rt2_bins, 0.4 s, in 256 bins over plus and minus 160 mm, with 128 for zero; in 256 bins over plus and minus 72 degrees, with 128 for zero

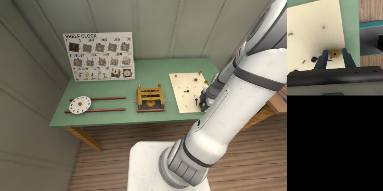R 376 -211 14, 0 0 -100, -100 4 0, 38. Camera -2 150 625, 60 0 -80, 0 -100 0

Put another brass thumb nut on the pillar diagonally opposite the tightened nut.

0 128 128 128 128 128 128 255
